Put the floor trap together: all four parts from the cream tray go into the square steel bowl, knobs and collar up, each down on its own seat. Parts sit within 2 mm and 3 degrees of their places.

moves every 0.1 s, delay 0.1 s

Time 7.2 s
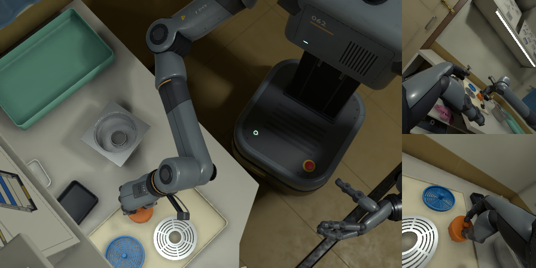C573 R462826302496600497402495480006t517530624i525562625m506544575r487540567e482790399 L580805299409506540540516590096t517513622i529394624m506393625r482393621e700789356

Rt500505500i500498500
Rt500505500i500499499
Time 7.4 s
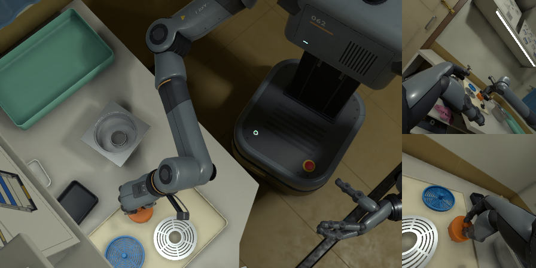C573 R462826302496600497402495480003t517533624i525559626m506544575r487540567e482790399 L580805299409506540540516590096t517513622i529394624m506393625r482393621e700789356

Rt500502500i500497499
Rt500506498i499490497m500500499r500500499
Rt501511496i499484495m500500497r500500497
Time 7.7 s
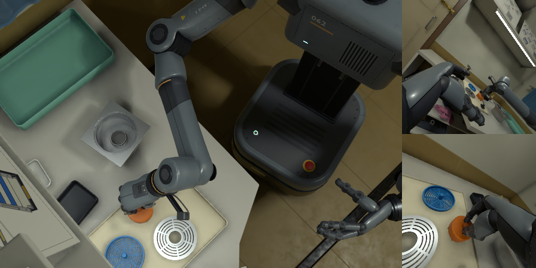C573 R462826302496600497402495480002t517534624i525560625m506544575r487540567e482790399 L580805299408506540540516590096t517513622i529394624m506393625r482393621e700789356

R500501501t502516494i499481492
R500494501501501500500i499483493m500500497r500500497
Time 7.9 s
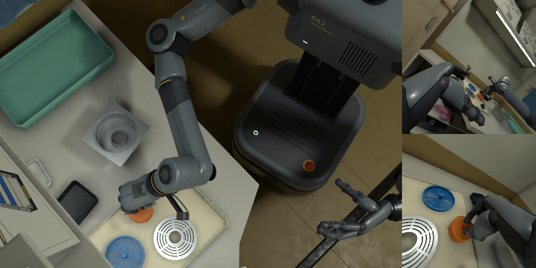C573 R462826302496600497402495480000t516534624i524558625m506544573r487540565e482790399 L580805299409506540540516590096t517513622i529394624m506393625r482393621e700789356

R500486502i499483493m500500497r500500497
R499474504500502500500m500500497r500500497
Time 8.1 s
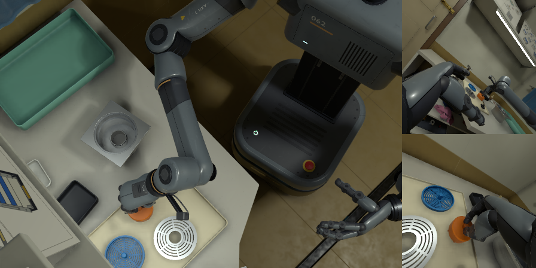C573 R462825302496600498402496481000t515535623i524556625m506544572r487540563e481790399 L580805299409506540540516590096t517513622i529394624m506393625r482393621e700789356

R496466509500503500500t505516495m500500497r500500497e492488502
R493464518500504500500
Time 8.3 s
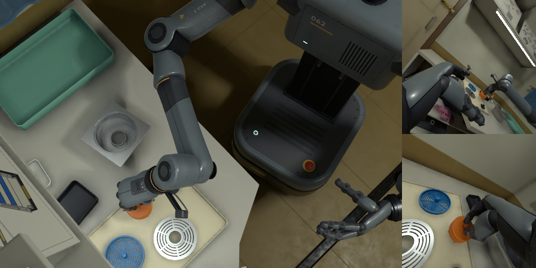C573 R462818304496600498402496483000t514535623i524556625m506544570r487540561e481789398 L580805299409506540540516590096t517513622i529394624m506393625r482393621e700789356

R490466528500506500500m500500497r500500497
R488473537500507500500
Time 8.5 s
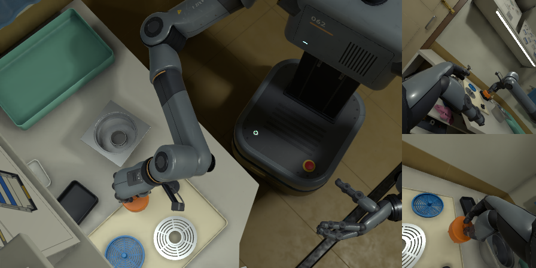C573 R460810308496600498401495486000t514535623i524556625m506544568r487540560e478786400 L580805299409506540540516590096t517513622i529394624m506393625r482393621e700789356

R485480542500506500500
R484488545501506500500t506516495m500500497r500501498
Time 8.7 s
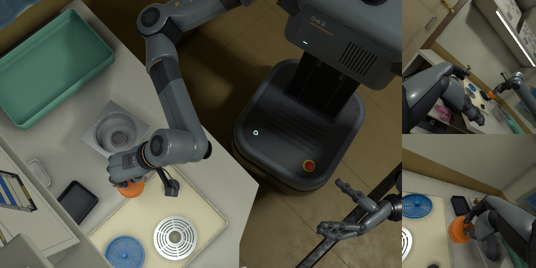C573 R458806315495600498401495490000t514535623i524556625m506544567r487540559e476785405 L580805299409506540540516590096t517513622i529394624m506393625r482393621e700789356

R484494546501507500500e493496537
R484500546501507500500
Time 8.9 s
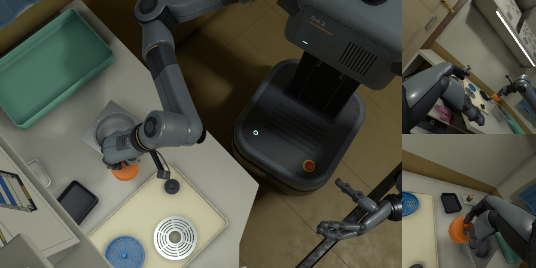C573 R454803327495600498400495496000t514535623i524556625m506544565r487541557e475785413 L580805299409506540540516590096t517513622i529394624m506393625r482393621e700789356

R484504545501506500500t506516495m500501499r500502499
R486506540500505500500
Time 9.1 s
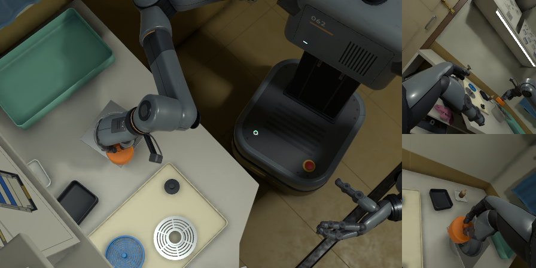C573 R450803337495600499400495501000t515535623i524556625m506544564r487541557e473784422 L580805299409506540540516590096t517513622i529394624m506393625r482393621e700789356

R488507533500504500500
R492508522
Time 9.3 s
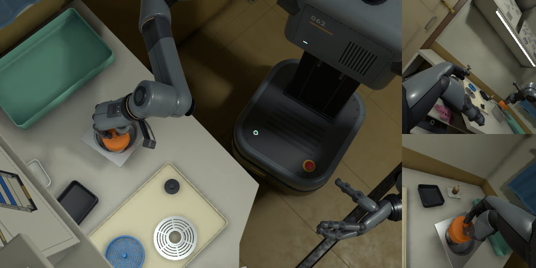C573 R447804346495600498400495504000t515534623i524556625m506545564r486543556e474784431 L580805299409506540540516590096t517513622i529394624m506393625r482393621e700789356

R496508513501501500500
R498504505501501500500
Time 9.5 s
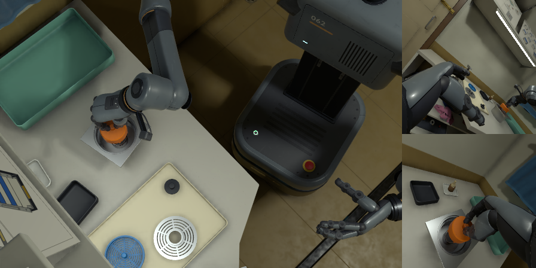C573 R446806350495600499400495505000t515534623i524556625m506545564r486543556e474784437 L580805299409506540540516590096t517513622i529394624m506393625r482393621e700789356

hold
R500500500
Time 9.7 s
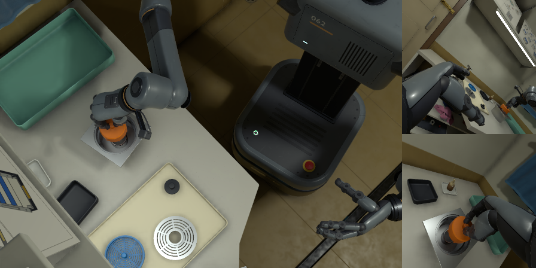C573 R446807351495600499400495506000t515534623i524556625m506545564r486543556e475784438 L580805299409506540540516590096t517513622i529394624m506393625r482393621e700789356

hold
R501502500
R501509498t507517494
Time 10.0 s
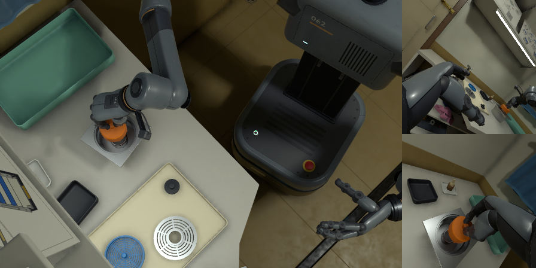C573 R446807351495600500400495506000t515534623i524556625m506545564r486543556e475784438 L580805299409506540540516590096t517513622i529394624m506393625r482393621e700789356

R501517497
R501524498e502504503
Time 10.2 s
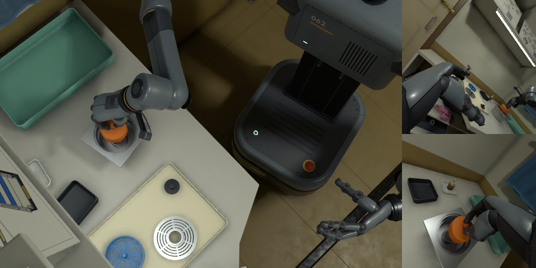C573 R446809351495600500400495506000t515534623i524556625m506545564r486543556e475785438 L580805299409506540540516590096t517513622i529394624m506393625r482393621e700789356

R501528499
R500523500
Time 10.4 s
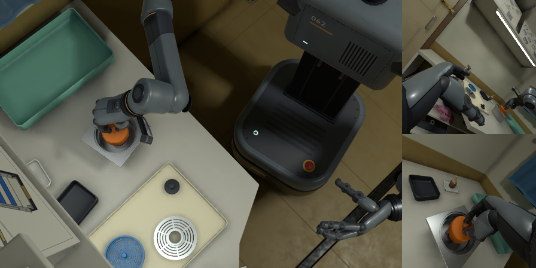C573 R446814350495600500400495506000t516534623i524557625m506545564r486543556e475786438 L580805299408506540540516590096t517513622i529394624m506393625r482393621e700789356

R501516500
R501513500
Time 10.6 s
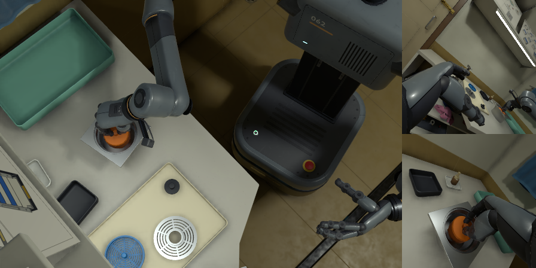C573 R446819350495600500400495506000t517534623i524557625m506545564r486543556e476787439 L580805299408506540540516590096t517513622i529394624m506393625r482393621e700789356

R500513500
R500513500
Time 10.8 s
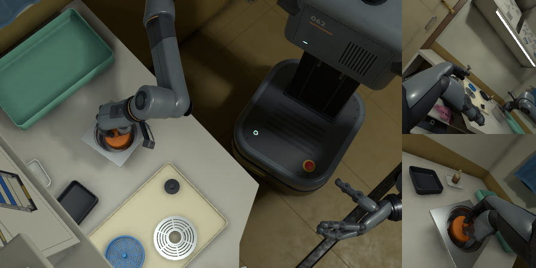C573 R446822350495600500400495506000t517534623i524557625m506545564r486543556e477788439 L580805299409506540540516590096t517513622i529394624m506393625r482393621e700789356

R500512500t504513496i499487495
Rt501504499i499496499
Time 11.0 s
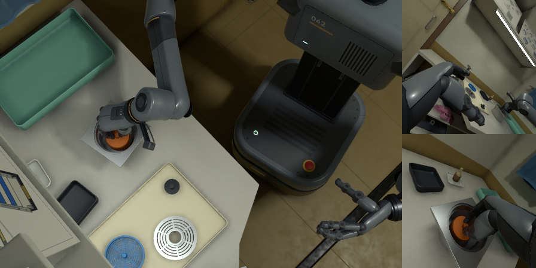C573 R446825350495600500400495506000t517534623i524557625m506545564r486543556e477789439 L580805299409506540540516590096t517513622i529394624m506393625r482393621e700789356

Rt500499500i500501500
Ri500501500
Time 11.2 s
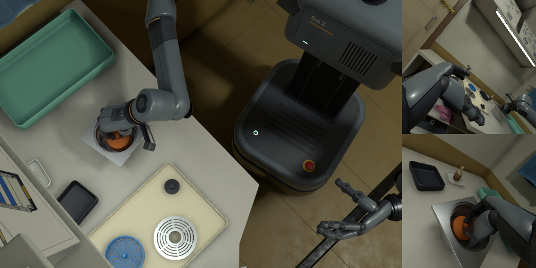C573 R446826350495600499400495506001t516534623i524557625m506545564r486543556e478789439 L580805299409506540540516590096t517513622i529394624m506393625r482393621e700789356

Rt500498500i500502500
Rt501497500i500502500
Rt501493500i501506499m500499502r500499502
Rt501488500i501509499m500499505r500499505
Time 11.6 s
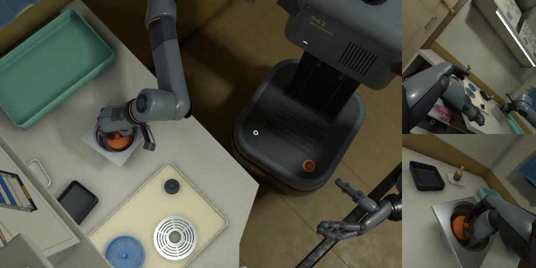C573 R446826350495600499400495506003t516533623i525560625m506545564r486543556e478789439 L580805299409506540540516590096t517513622i529394624m506393625r482393621e700789356

R500501500t501487500m500500506r500499505
Rt500488500m500500506r500499505
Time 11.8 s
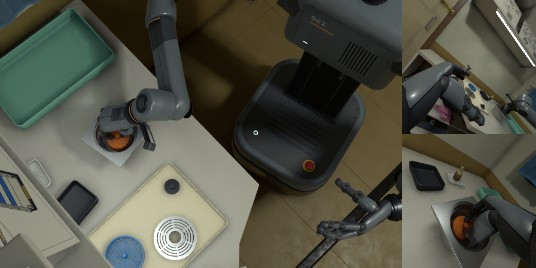C573 R446826350495600499400495506008t517530623i525564625m506544566r487542558e478790439 L580805299409506540540516590096t517513622i529394624m506393625r482393621e700789356

R500500500i500501500m500500506r500499505
R500493500t500494501m500499505r500499505
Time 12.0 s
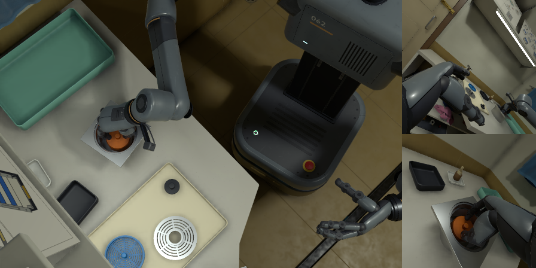C573 R446826350495600499400495506017t517523623i525568624m506545570r487542561e478789439 L580805299409506540540516590096t517513622i529394624m506393625r482393621e700789356

R500484500t500497501r500499504
R500475500t500504501
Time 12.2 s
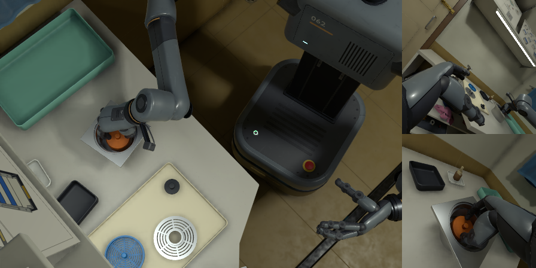C573 R446825350495600500400495506021t517519623i525568624m506544573r487541565e477789439 L580805299409506540540516590096t517513622i529394624m506393625r482393621e700789356

R500471499t500507500e495490497
R501478495499500499500e495492494
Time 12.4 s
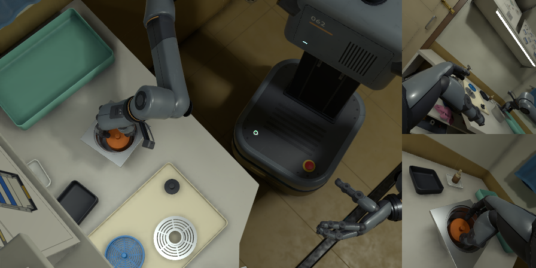C573 R446820350495600499400495506022t517518624i525568624m506544574r487540566e477788439 L580805299409506540540516590096t517513622i529394624m506393625r482393621e700789356

R501486489
R502493477498499499500
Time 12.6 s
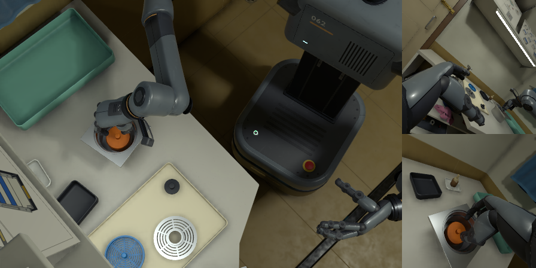C573 R446815349495600499400495506017t517523624i525568624m506544574r487540567e475786437 L580805299409506540540516590096t517513622i529394624m506393625r482393621e700789356

R503497465495499499500
R504500456494499498500
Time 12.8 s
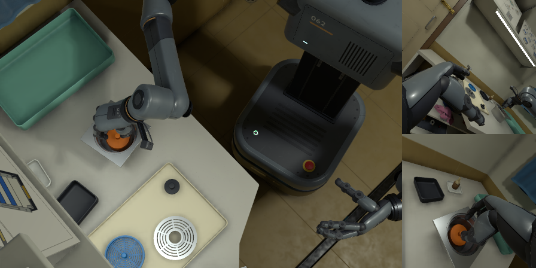C573 R447813344496600497400496506016t517524624i525568624m506544574r487540567e475786433 L580805299409506540540516590096t517513622i529394624m506393625r482393621e700789356

R504501451492498498500
R504503450491498498500
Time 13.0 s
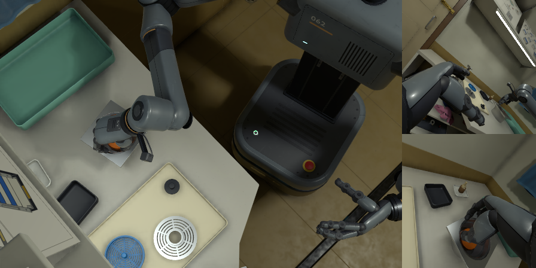C573 R447813335498600493400498505015t517524624i525568624m506544574r487540567e475788425 L580805299408506540540516590096t517513622i529394624m506393625r482393621e700789356

R504505450491498497500
R505506450490497497500e507502469
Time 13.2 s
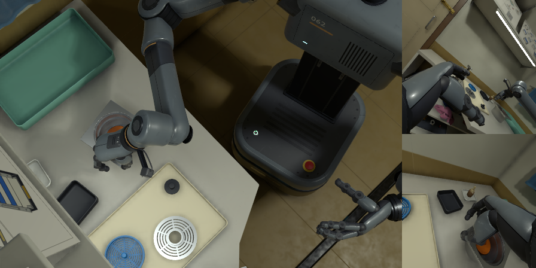C573 R448814323500599487400500504015t517524624i525568624m506544574r487540567e476790417 L580805299408506540540516590096t517513622i529394624m506393625r482393621e700789356

R505507451489498498500e508501471
R504509451489498498500e510502471
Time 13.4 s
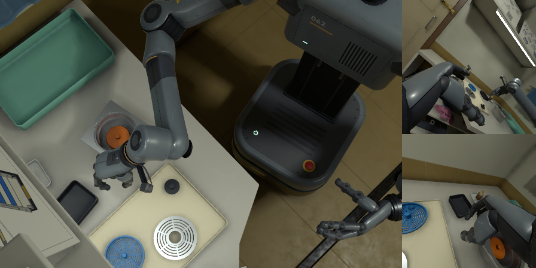C573 R449815312503598480400503502015t517524624i525568624m506544574r487540567e478790409 L580805299408506540540516590096t517513622i529394624m506393625r482393621e700789356

R504510451490498497500e511501470
R504513452491498497500
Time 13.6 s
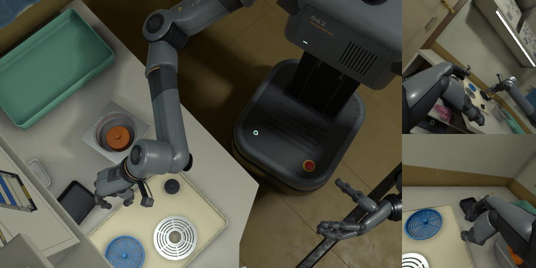C573 R450817301505596472400505500015t517524624i525568624m506544574r487540567e480790402 L580805299408506540540516590096t517513622i529394624m506393625r482393621e700789356

R504516454491498498500
R503519460492499498500
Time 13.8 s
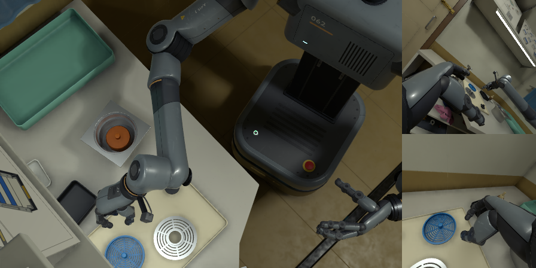C573 R451819289508594466400507498015t517524624i525568624m506544574r487540567e483790395 L580805299408506540540516590096t517513622i529394624m506393625r482393621e700789356

R503520468494499499500
R501518480495499499500
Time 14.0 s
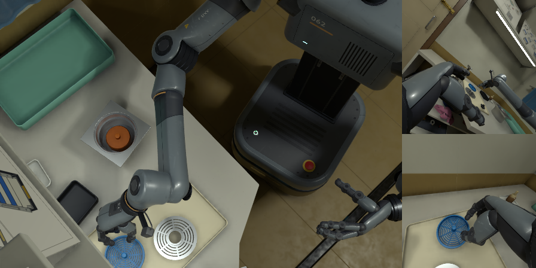C573 R452823280510592461400509497015t517524624i525568624m506544574r487540567e487790389 L580805299408506540540516590096t517513622i529394624m506393625r482393621e700789356

R500515492
R499509499
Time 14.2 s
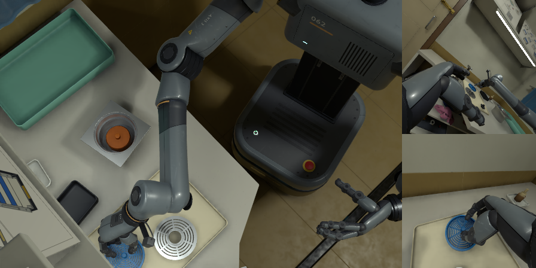C573 R453827275511590459401510495015t517524624i525568624m506544574r487540567e489790385 L580805299408506540540516590096t517513622i529394624m506393625r482393621e700789356

R500503500
hold
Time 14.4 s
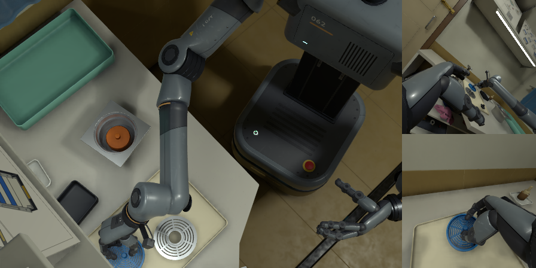C573 R452829274511590458401510495015t517524624i525568624m506544574r487540567e490791385 L580805299408506540540516590096t517513622i529394624m506393625r482393621e700789356

hold
R500505501
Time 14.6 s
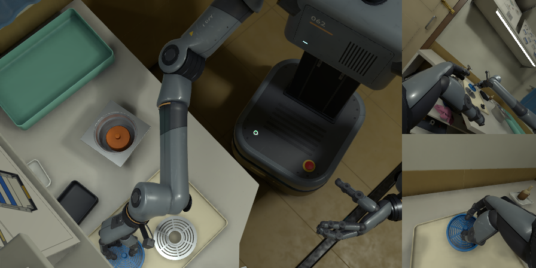C573 R453829274511590458401510495015t517524624i525568624m506544574r487540567e490791385 L580805299409506540540516590096t517513622i529394624m506393625r482393621e700789356

R500510501t500502500i500499500
R500510501t500504500i500497500
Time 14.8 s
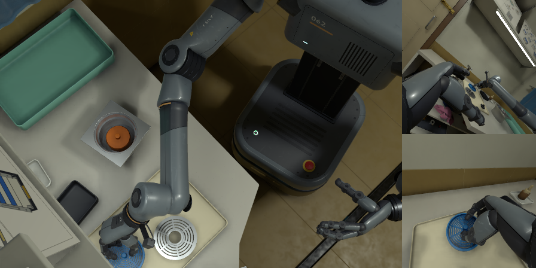C573 R453831274511590458401510495015t517524624i525568624m506544574r487540567e490792385 L580805299409506540540516590096t517513622i529394624m506393625r482393621e700789356

R500506500
R501503500t500504500i500497500
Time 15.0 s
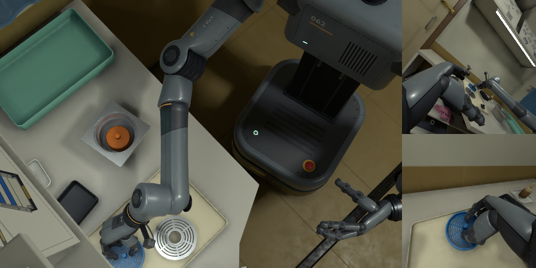C573 R453833274511590458401510495012t517526624i525566625m506544574r487540567e491792385 L580805299409506540540516590096t517513622i529394624m506393625r482393621e700789356

Rt500504500i500497500
Rt500504500i500497500
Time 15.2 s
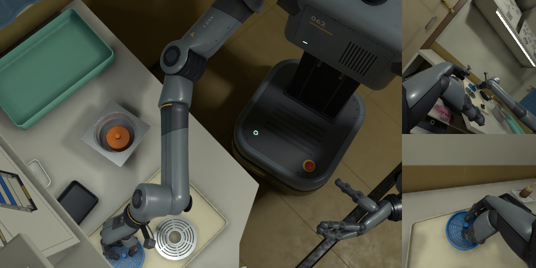C573 R453833274511590458401510495010t517528624i525565624m506544574r487540567e491793385 L580805299409506540540516590096t517513622i529394624m506393625r482393621e700789356

Rt500504500i500497500
Rt500504500i500496500
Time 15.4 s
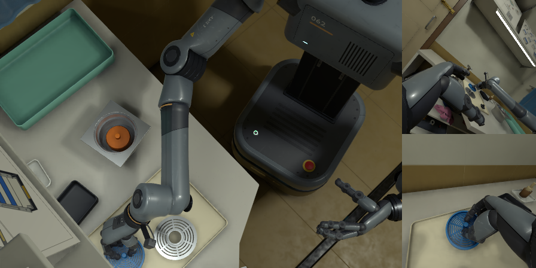C573 R453833274511590458401510495006t517531624i525563625m506544574r487540567e491793385 L580805299409506540540516590096t517513622i529394624m506393625r482393621e700789356

Rt500504500
Rt500504500i500496500
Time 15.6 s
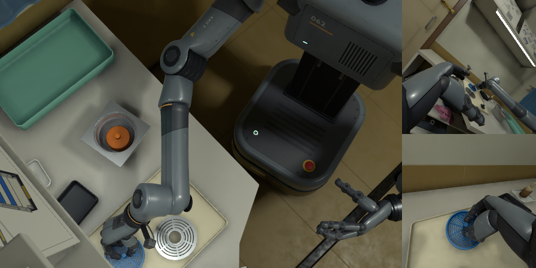C573 R453833274511590458401510495003t517533624i525561625m506544574r487540567e491793385 L580805299409506540540516590096t517513622i529394624m506393625r482393621e700789356

Rt500502500i500496500
R499499500t500504499i500496499
R500492501t501511496i499490496m500500498r500500497
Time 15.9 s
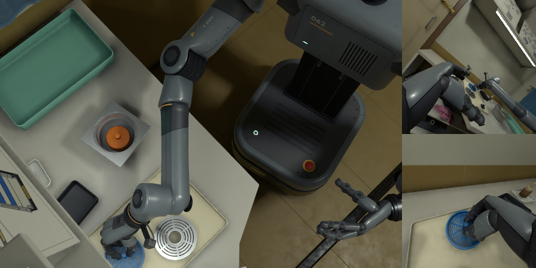C573 R453833274511590458401510495001t517534624i525560625m506544574r487540567e491793385 L580805299409506540540516590096t517513622i529394624m506393625r482393621e700789356

R500483504500502500500t502518493i499485493m500500497
R499475515500504500500i499484493r500500497e489496511
